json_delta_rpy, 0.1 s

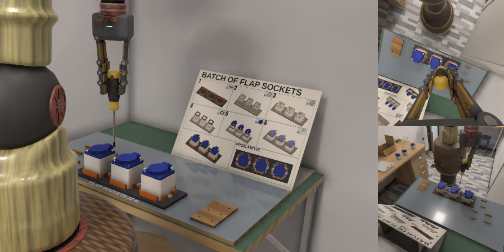R 507 278 288, 0 0 -100, -42 91 0, 31. Camera -309 -507 559, 79 53 -31, 57 -82 5

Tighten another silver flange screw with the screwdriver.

{"arm": {"position": {"x": -0.7, "y": 0.5, "z": 0.0}, "rotation": {"roll": 0.0, "pitch": 0.0, "yaw": 11.3}, "grip": 0.16}}
